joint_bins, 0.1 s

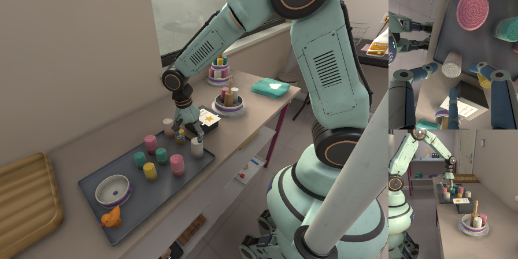R joints -23 20 108 -7 55 35, 401 151 129, -9 -12 -99, 99 -13 -8, 67, tips 0 -42 146, 36 21 147, -36 21 146. Torso joints 311. Base. Camera 9 504 595, 56 -52 -64, -71 -71 -5

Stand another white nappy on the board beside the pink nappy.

129 130 131 127 123 128 121 128 128 128 128 128 128 128 128 128 128 128 128 128
